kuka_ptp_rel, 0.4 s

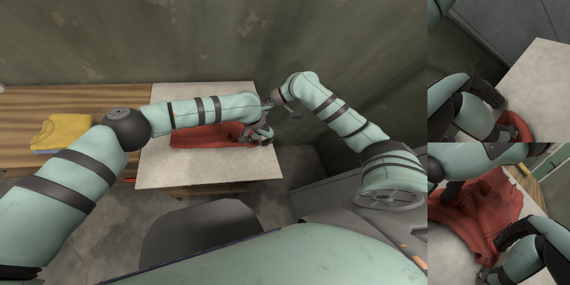R joints 28 63 -16 104 119 -84 -26, 456 -277 18, 1 5 -100, 26 97 6, 36, tips 13 15 104, 18 64 105, 3 64 105. L joints 90 -3 -76 67 104 -62 -5, 354 -260 18, 1 5 -100, 25 97 5, 37, tips 13 -14 104, 17 -65 106, 4 -64 105. Torso joints 204. Base. Head -14 52. Camera 153 -21 485, 45 -15 -88, -24 -97 4

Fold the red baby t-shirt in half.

R: PTP_REL {A1 -0.39, A2 -0.39, A3 -0.05, A4 -0.32, A5 -0.40, A6 0.19, A7 -0.57}
R: GRIP(36.5)
L: PTP_REL {A1 0.67, A2 -0.03, A3 -1.69, A4 -0.72, A5 1.18, A6 1.83, A7 -1.22}
